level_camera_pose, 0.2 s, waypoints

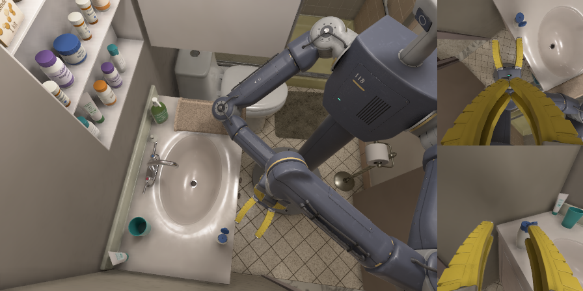R 120 926 74, -57 21 -79, -81 3 59, 64. L 165 747 150, 3 100 1, -83 2 56, 0. Camera 1066, 2 92 39, 100 -2 0
R530732269443521421419503559064 L541687287503600501417502556000

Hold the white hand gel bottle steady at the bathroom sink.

R527736267421525444443501582063 L538689287503600501416502554000
